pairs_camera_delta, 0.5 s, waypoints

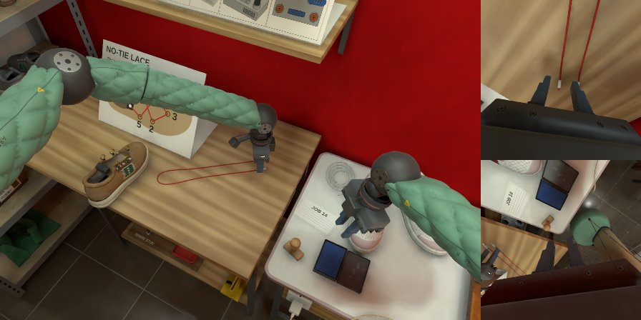R 246 160 804, -25 64 73, 21 77 -60, 24. L 62 12 1126, 1 62 78, -5 -78 62, 40. Base. Camera 928, -1 -62 -79

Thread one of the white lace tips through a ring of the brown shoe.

R: position x=+0 y=+1 z=-1 rotation rx=+0.1 ry=+0.0 rz=+0.0 | L: position x=-1 y=+0 z=-1 rotation rx=+0.2 ry=+0.0 rz=+0.0 grip=-10 | base forward=+0 left=+0 turn_left=+0.0
